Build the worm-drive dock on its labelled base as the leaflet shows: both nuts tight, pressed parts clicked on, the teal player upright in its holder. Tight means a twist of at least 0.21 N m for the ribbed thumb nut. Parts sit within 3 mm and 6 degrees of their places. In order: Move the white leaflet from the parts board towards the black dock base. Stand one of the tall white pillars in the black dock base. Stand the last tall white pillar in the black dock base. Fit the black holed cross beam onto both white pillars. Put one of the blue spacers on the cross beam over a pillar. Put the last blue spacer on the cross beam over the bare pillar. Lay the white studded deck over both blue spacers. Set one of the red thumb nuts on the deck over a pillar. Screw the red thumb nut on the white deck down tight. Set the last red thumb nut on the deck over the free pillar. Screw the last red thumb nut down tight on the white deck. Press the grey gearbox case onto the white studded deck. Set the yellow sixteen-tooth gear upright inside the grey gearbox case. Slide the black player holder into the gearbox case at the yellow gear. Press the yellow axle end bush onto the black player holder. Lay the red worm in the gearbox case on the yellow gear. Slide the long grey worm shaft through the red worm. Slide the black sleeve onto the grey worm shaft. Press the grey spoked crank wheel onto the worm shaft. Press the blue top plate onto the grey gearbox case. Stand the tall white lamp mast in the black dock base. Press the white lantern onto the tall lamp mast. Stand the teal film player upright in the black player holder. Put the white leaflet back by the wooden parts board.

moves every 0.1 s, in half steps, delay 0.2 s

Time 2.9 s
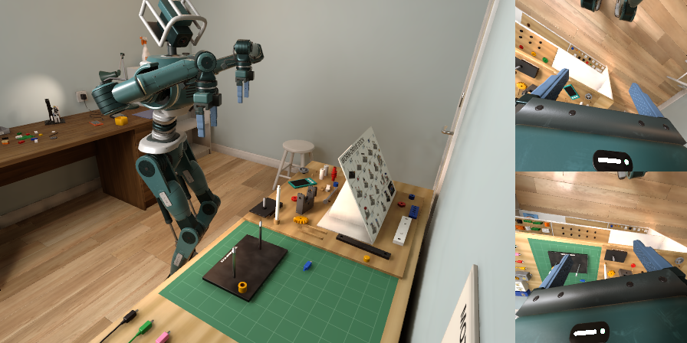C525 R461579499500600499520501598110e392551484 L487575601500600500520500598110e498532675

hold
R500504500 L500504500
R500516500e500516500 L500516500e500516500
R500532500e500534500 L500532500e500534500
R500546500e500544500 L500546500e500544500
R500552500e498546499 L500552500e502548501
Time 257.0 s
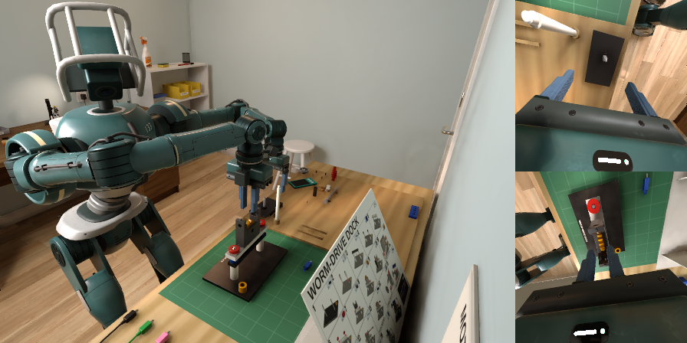C525 R496609429500600500586500449022e433560387 L515637504498600496418501557094e483582573

L500506500
hold
hold
hold
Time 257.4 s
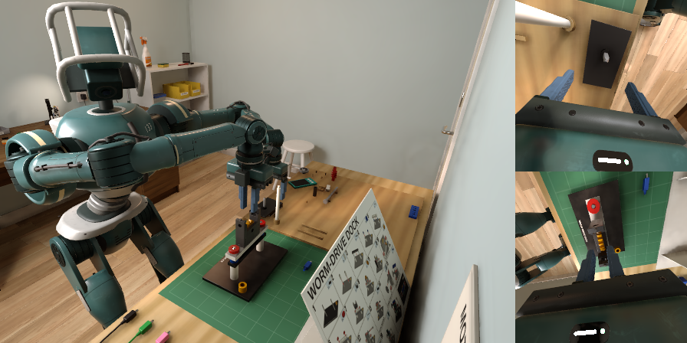C525 R496609429500600500586500449022e433560387 L515641505500600500418500557094e483583572

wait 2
L503520499500502500500
L504540500
L502548501
L500544500e506500496
L500538500
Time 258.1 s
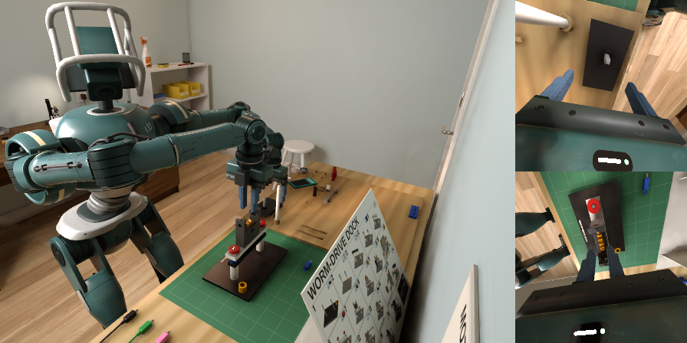C525 R496609429500600500586500449022e433560387 L516646504500600500418500557094e484584572

L502532501
L500520500
hold
L500500500
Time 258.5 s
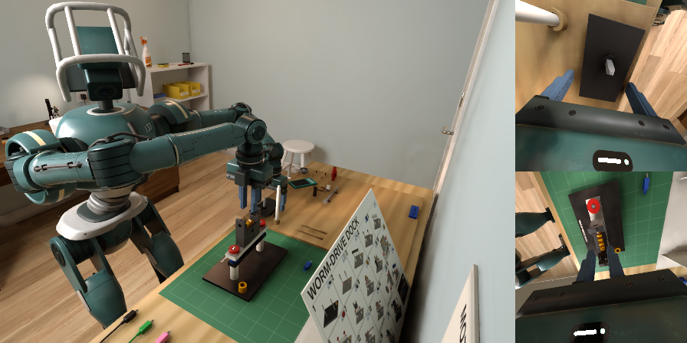C525 R496609429500600500586500449022e433560387 L516655505500600500418500557094e485584571

L500500500500500500460
L500500500500500500460
L500500500500500500460
L500500500500500500460
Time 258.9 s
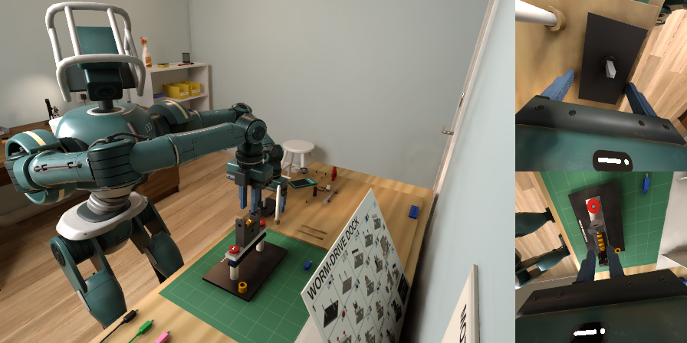C525 R496609429500600500586500449022e433560387 L516655504500600500418500558089e485584571

L500500500500500500460
L500500500500500500490
L500500500500500500490
L500500500500500500490
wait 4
R484492517516506498540 L500482500
R465484535532514496540 L498460499499500502500
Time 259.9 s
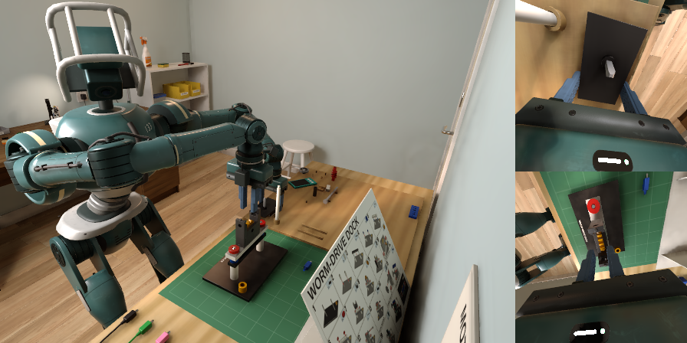C525 R496609429500600500586500449022e433560387 L516655504500600500418500558069e485584571

R450476551546522494540 L490438493493500510500
R440470566559528495540 L480424485489500521500
R434464570563530494540 L465416470485498531500
R434462568563530494539 L450412455484498537500
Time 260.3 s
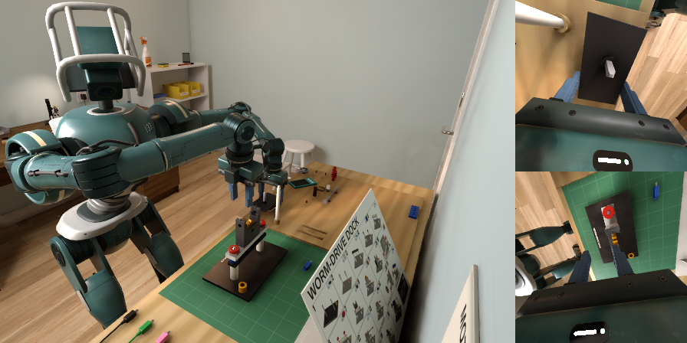C525 R488605437505596526579512440049e426564373 L514645503495600496418498557069e484582572

R444472565556526496500 L435418444483498536500
R461488562545520497500e467536464 L426428438483498536500
R482506549527512498500e489518489 L421440434482498538500
R499520532e507512505 L418450428480498542500e523494477
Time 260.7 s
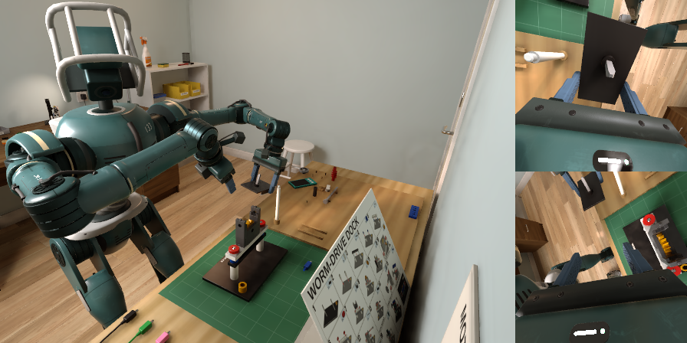C525 R476599450517579559568534435080e417571362 L504629495473595486419486557069e486581569

R504516517 L415464425479498545500
R502506505 L416476425475498548500
L436492445477498544500
L462504467482498538500
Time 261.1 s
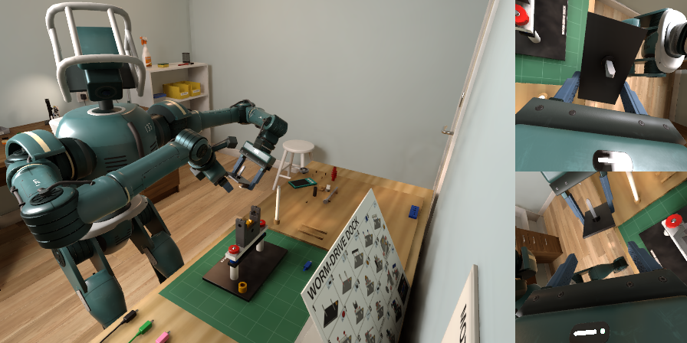C525 R474601458521571567565541436092e417574362 L484617477442576471427468560069e491581563

L485508485488498523500
L495504496
hold
hold
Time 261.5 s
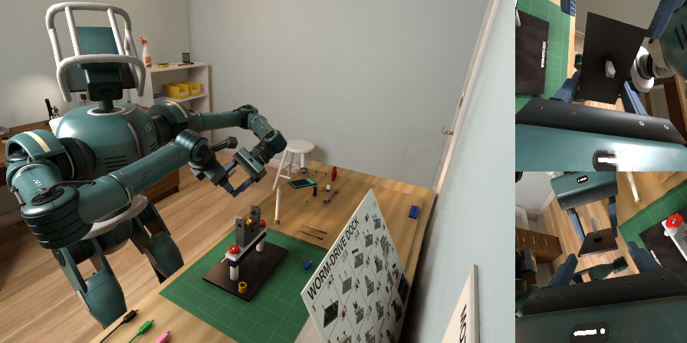C525 R474601458521571567565541436092e417575362 L477617471427557463435459564069e492584562

hold
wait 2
R499512513
R499522528
R502528531
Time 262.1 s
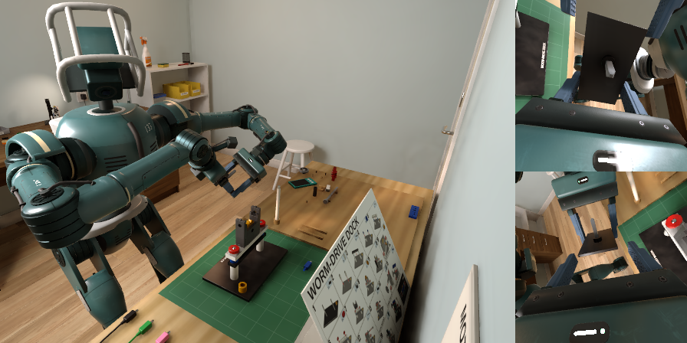C525 R474601458521571567565541436092e417575362 L477617471427557462435459564069e492584562

R505526528501498498500
R507526525
R506522522
R503512512
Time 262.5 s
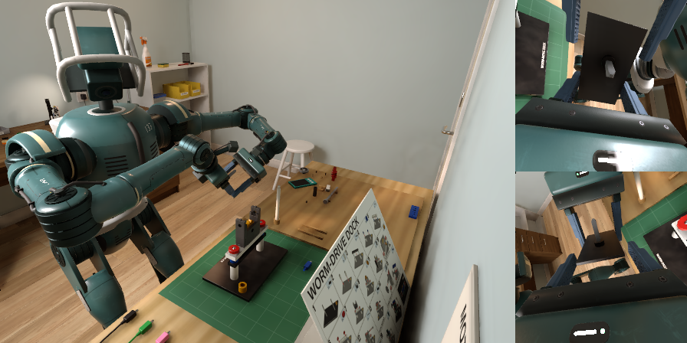C525 R475607465521571568566541437092e421577366 L477617471427557462435460564069e492584562

R501504503
hold
R501500498500502500460
R500500500500500500460
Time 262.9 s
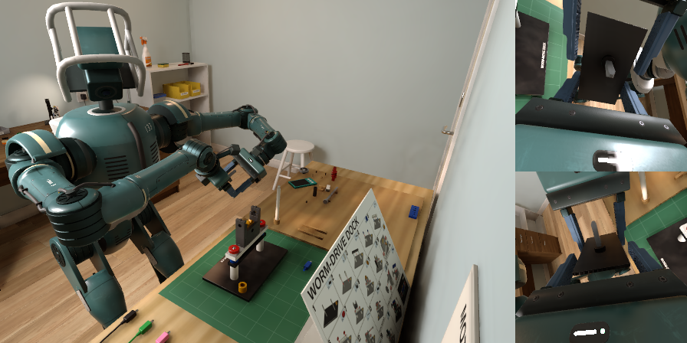C525 R475610467521571568566541437092e422577367 L477617471427557462435460564069e492584562

R500500500498500499460
R500500500500500500460
R500498500500500500460
R500498500500500500490
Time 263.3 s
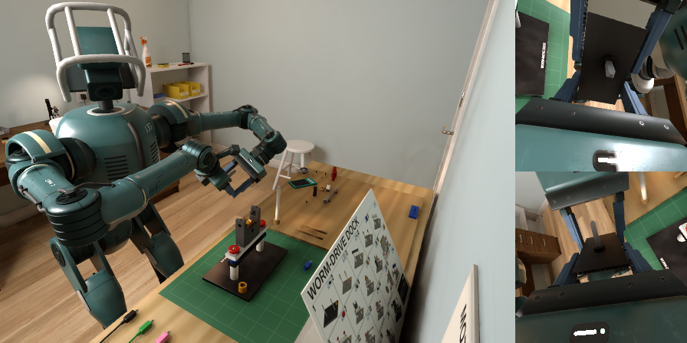C525 R475610467521571567566540436072e422577367 L477617471427557462435459564069e492584562

R500500500500500500490
R499500502500500500490
hold
hold
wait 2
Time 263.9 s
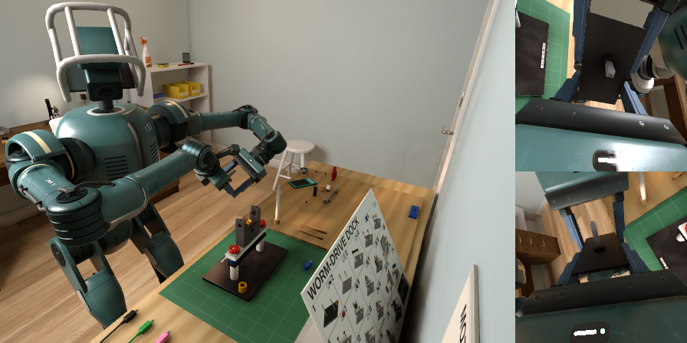C525 R475610467521571567566540436069e422577367 L477617471427557462435460564069e492584562

L501500498500500500517
hold
L500500500
hold
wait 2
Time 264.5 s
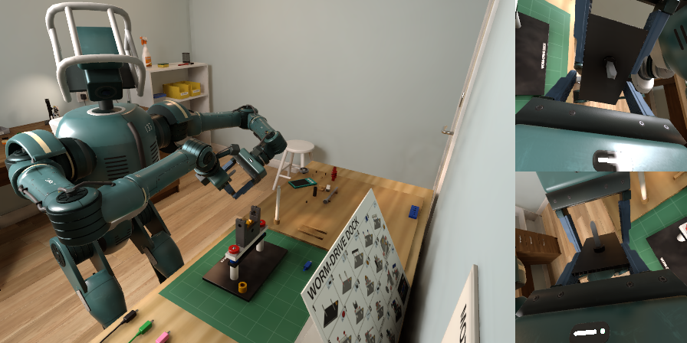C525 R475610467521571567566540436069e422577367 L477617471427557462435460564086e492584562

L507494503
L521482511
L535472519
L544466523
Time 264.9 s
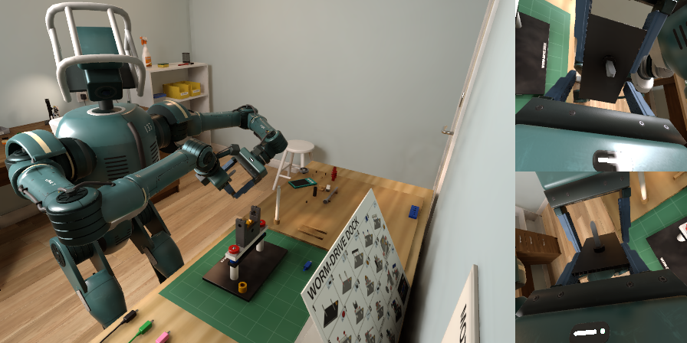C525 R475610467521571567566540436069e422577367 L478616471427557462435460564086e492584562

L544464523
L537470520
L523480512
L509492504
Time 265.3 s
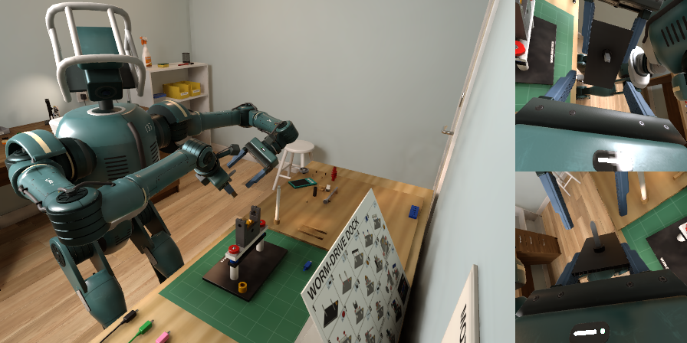C525 R475610467521571567566540436069e422577367 L488608477427557462435459564086e491582563

hold
hold
L500500500
R502500496499502502500 L500500500
R502508486493516510500
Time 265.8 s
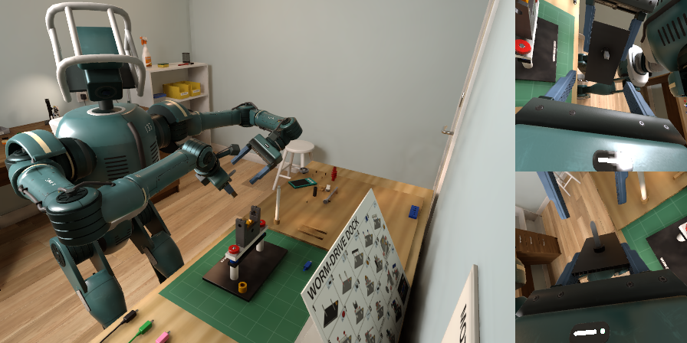C525 R475610467521571567566540436069e422577367 L489607478427557462435459564086e491582562

R503518473486532518500
R506528461478546526500
R505534452473556532500
R504534450472560536500
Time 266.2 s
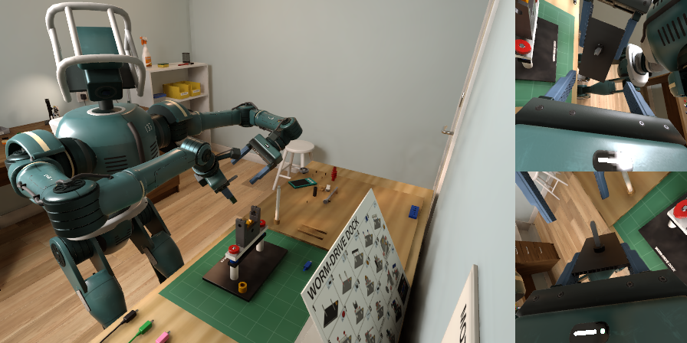C525 R476612463524578558550541424069e422573367 L489607477427557462435460564086e491582562

R502532449472560536500
R502532449473560534500
R500532450473560534500
R500532450471560533500
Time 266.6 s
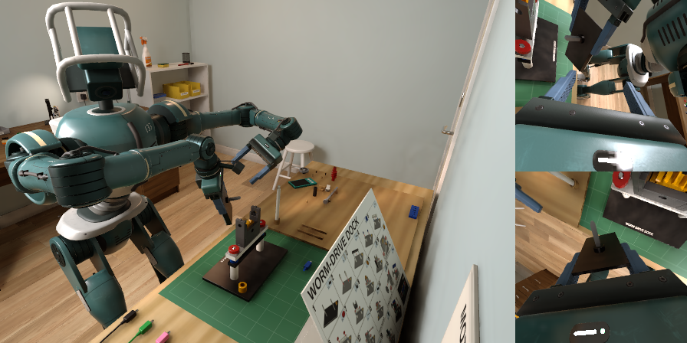C525 R477621450519595525494526404069e425560374 L489607478427557462435459564086e492582562

R501528452473556532500
R507518462482540523500
R515510474490522513500
R512504488496508505500
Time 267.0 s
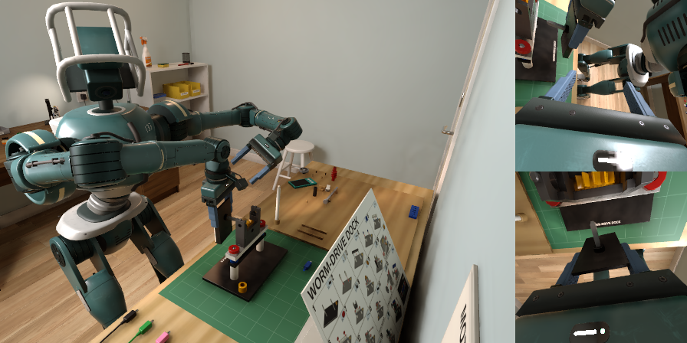C525 R477627440502600502453503412069e429557382 L489607478427557462435459564086e492582562

R504500495
hold
hold
hold
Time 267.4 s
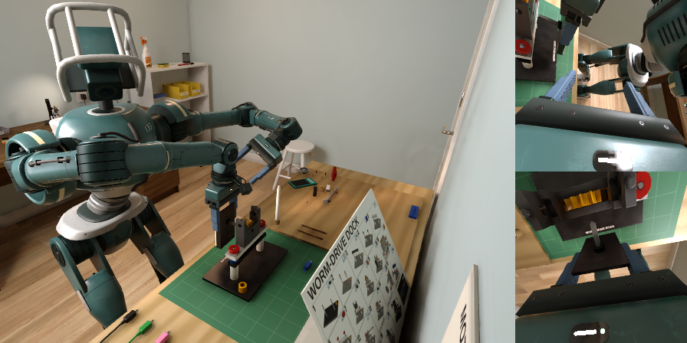C525 R479628438500600500449500414069e430558383 L489607477427557462435460564086e491582562

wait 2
R510500496
R518500493
R517500492
R511500494
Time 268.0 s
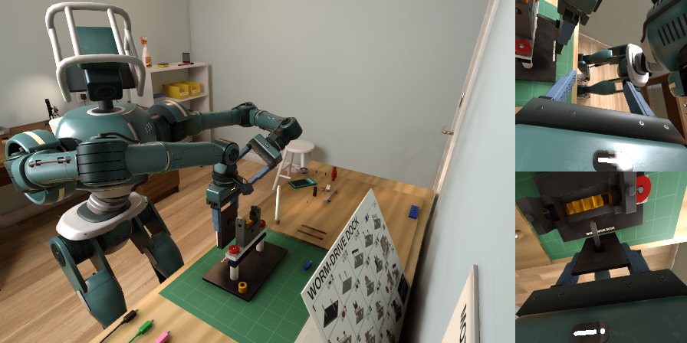C525 R480627438500600500450500414069e430558383 L489607478427557462435460564086e491582562

R506500496
hold
hold
R500500500501500498500
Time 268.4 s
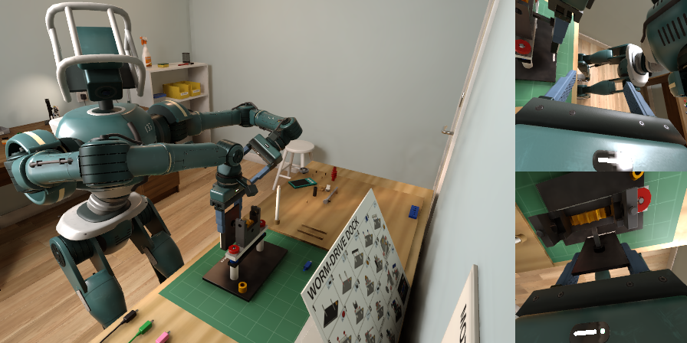C525 R482628436500600500450500414069e431559383 L489607478427557462435459564086e491582562

hold
hold
R503500499
R508500497
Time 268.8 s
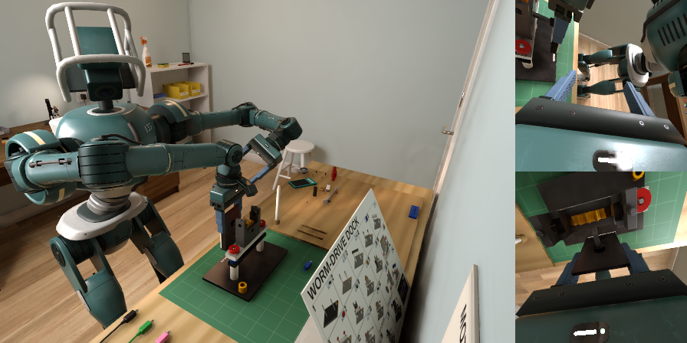C525 R483628436501600500450501414069e431559383 L489607477427557462435460564086e491582562

R509500495
R506500496
hold
hold
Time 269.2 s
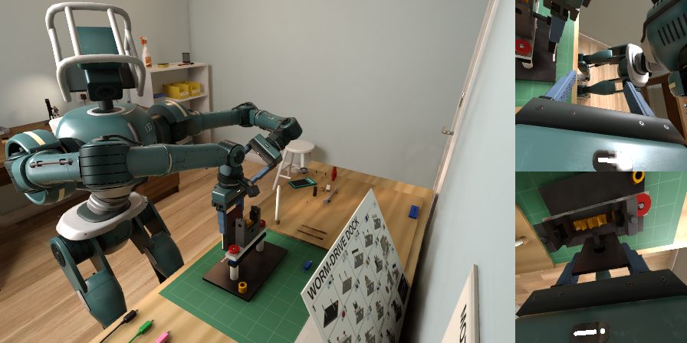C525 R484628436501600501450501414069e431559383 L489607477427557462435459564086e491582562

R505500498
R506500496
R503500497
hold
hold
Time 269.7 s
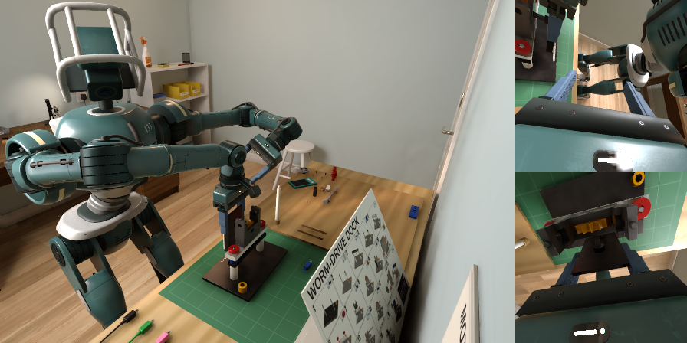C525 R485628435501600500450501414069e431559383 L489607478427557462435460564086e491582562

R506500496
R511500494
R508500497
hold
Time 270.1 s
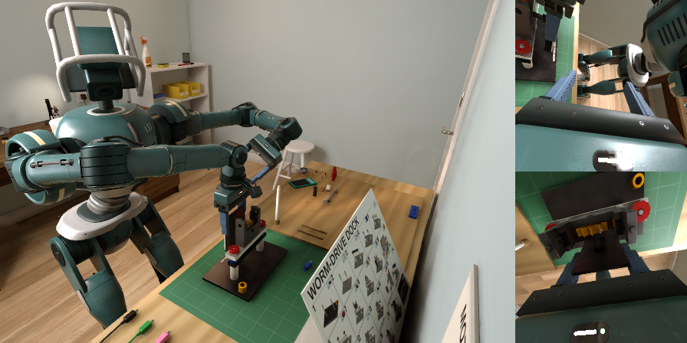C525 R486628434501600501450501414069e431560383 L489607478427557462435460564086e491582562

hold
R505500498
R508500497
R505500498
hold
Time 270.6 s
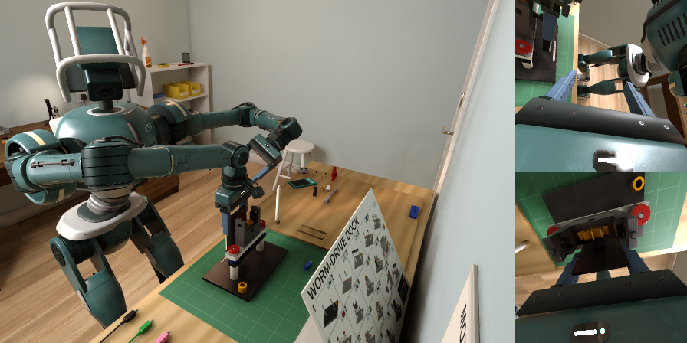C525 R487628434501600500449501414069e432560384 L489607477427557462435460564086e491582562

hold
R503500497
R509500495
R509500493
R508500497
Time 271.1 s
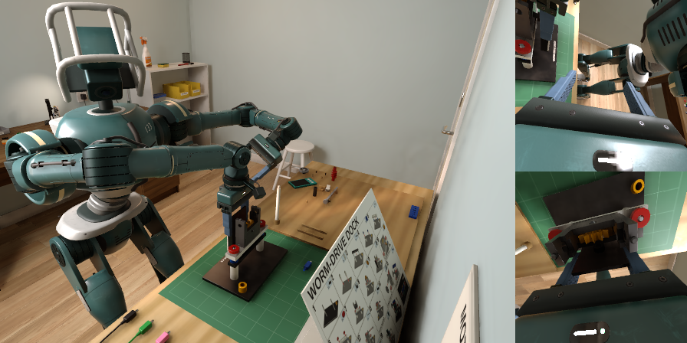C525 R488628434501600500450501414069e432560384 L489607477427557462435460564086e491582562

R505500498
hold
hold
R500500500
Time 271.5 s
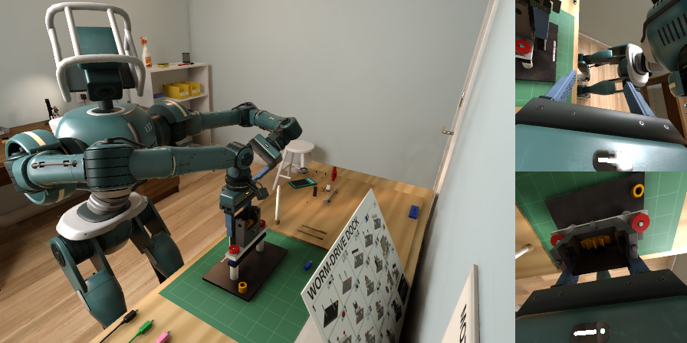C525 R489628433500600501450501414069e432561384 L489607478427557462435460564086e491582562

R500500500498500499515
hold
hold
hold
R500496500
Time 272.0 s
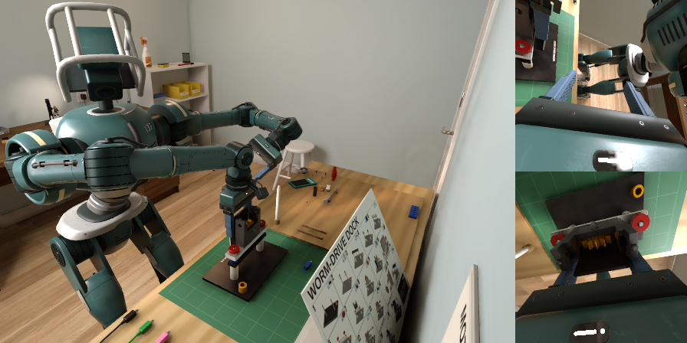C525 R489628433501600500450500414079e432561384 L489607478427557462435460564086e491582562

R500480500
R500462500e494476504
R500448500
R499440502
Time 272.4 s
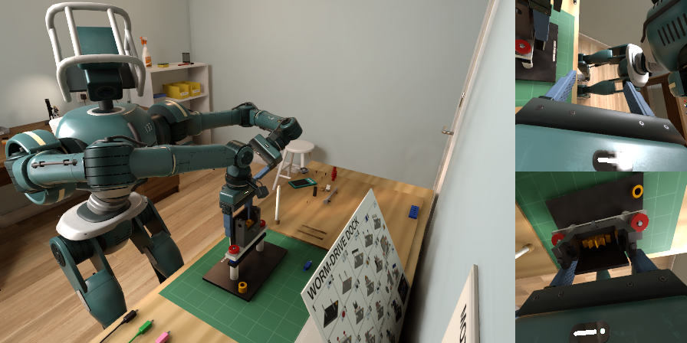C525 R489625433501600500450500414084e431558385 L489607477427557462435459564086e491582562

R500446500
R500458500
R502478501
R500494500
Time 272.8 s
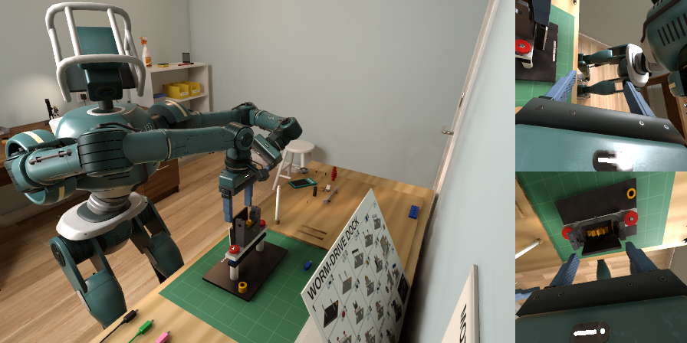C525 R489614433501600500450500414084e430554385 L489607478427557462435460564086e491582562

hold
hold
L517494490498482495460
L540490478497464488460
L571494465495458485460
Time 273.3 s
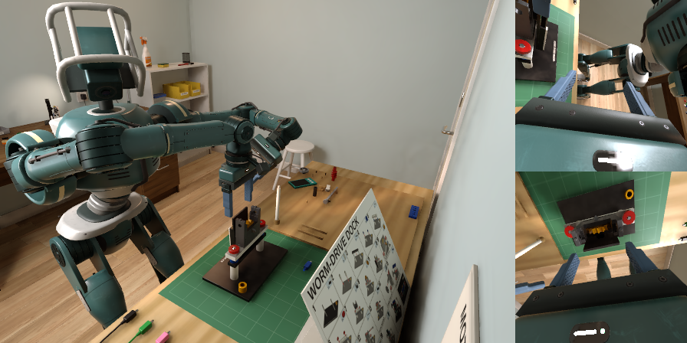C525 R489611433501600500450500414084e430552386 L489607477427557462435460564086e491582562

L598500454494456484462e507494494
L608508450493458486500e516496483
L609514453495464487500e521498472
L609520453496468490500e525504463
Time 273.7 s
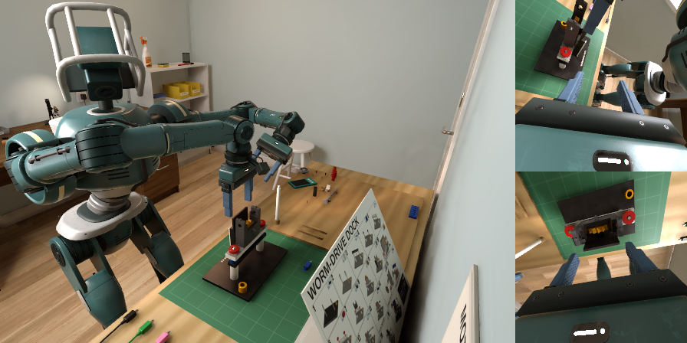C525 R489611433501600500450500414084e430552386 L507606469451562439413471540053e491581562

L607522452496468490500e526504459
L606528454496470490500e525504456
L606530456496472490500
L606534456496472490500
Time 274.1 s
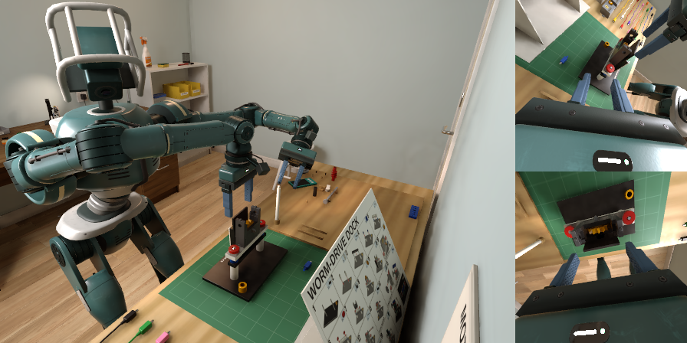C525 R489611433501600500450500414084e430552386 L530610459473563427404479518037e497582553

L604538455496470490500
L603544457496470490500
L600548460497470488500
L597554461497468488500
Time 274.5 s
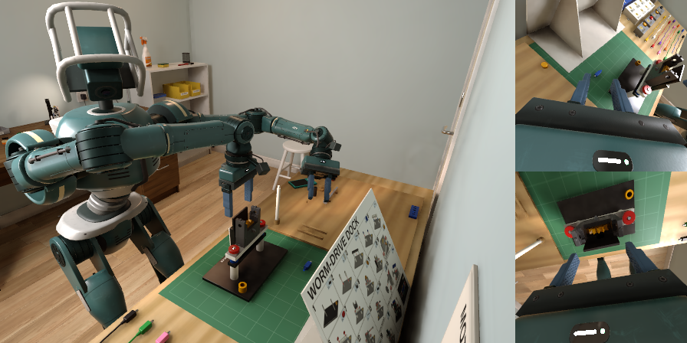C525 R489611433501600500450500414084e430552386 L553617449493561421401486498037e502585541

L594560464495464487500
L585570469495462487500
L571576476495462487500
L547566485496468490500
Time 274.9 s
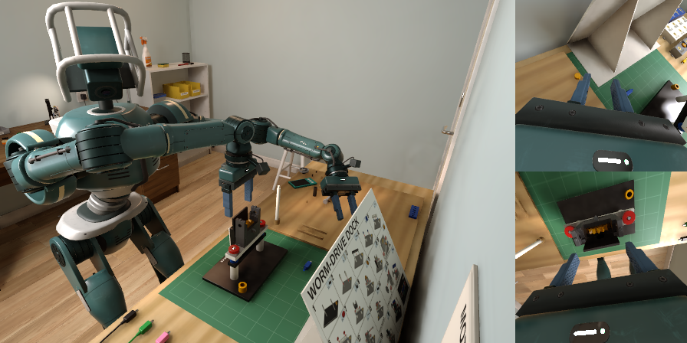C525 R489611433501600500450500414084e430552386 L574630441518558421404494473037e504592528

L525548493497476492500
L510526498498486495500
hold
hold
